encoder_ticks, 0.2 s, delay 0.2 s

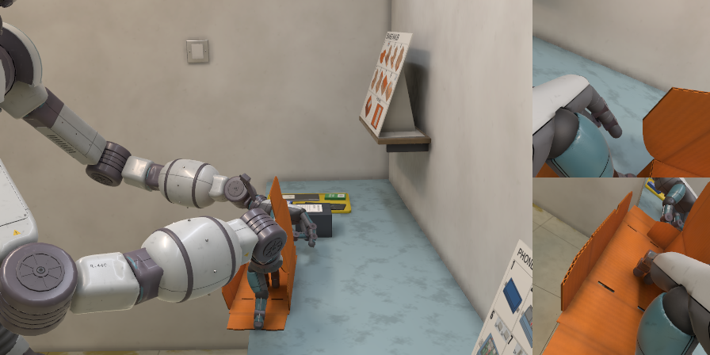R joints 51 41 -42 93 75 -63 -49, 671 -178 758, 4 0 -100, 27 96 1, 119, tips 21 -44 130, 30 159 130, 6 160 132. L joints 53 37 -47 83 80 -23 33, 803 92 810, 7 -84 -54, -100 -7 -1, 33, tips 21 -22 153, 22 -96 154, 8 -55 93. Torso joints 496. Base. Camera 504 -1457 1388, 14 96 -24, 99 -15 -3
2629,2518,1568,3102,2906,1333,1492,119,21,-44,130,30,159,130,6,160,132,2647,2471,1511,2992,2957,1785,2424,33,21,-22,153,22,-96,154,8,-55,93,496,0,0,2048

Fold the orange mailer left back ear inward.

2645,2511,1546,3090,2882,1305,1503,119,20,-43,131,30,160,130,10,144,140,2564,2419,1569,3040,2761,1850,2621,37,21,-19,153,22,-97,154,8,-54,93,495,0,0,2048
